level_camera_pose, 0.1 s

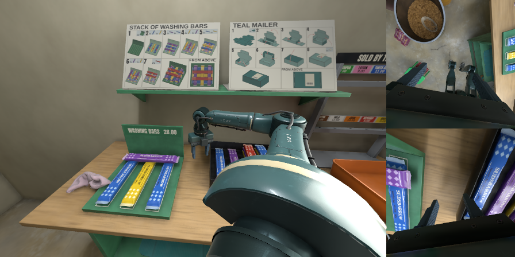R 36 400 524, 0 100 1, 94 0 35, 59. L -454 145 -53, 0 100 0, 57 0 82, 110. Base. Head -55 26. Camera 506, 0 44 90, 100 0 0
R509600381500600501594500535059 L387536237500600500557500582110 B500500500 E500500

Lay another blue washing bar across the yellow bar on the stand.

R517600383500600501598500518059
